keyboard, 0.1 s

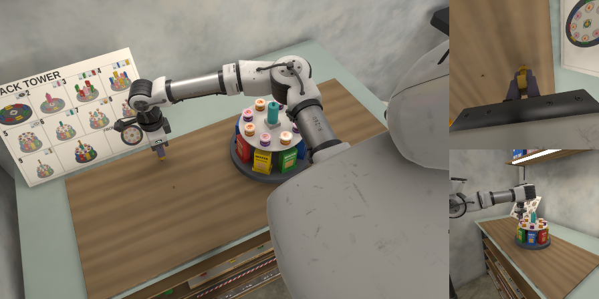R -237 804 638, -1 100 0, -40 -1 92, 12. Base. Camera 862, -4 78 62, 100 6 0

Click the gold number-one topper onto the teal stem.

> d15 r14 w1 e5 x6
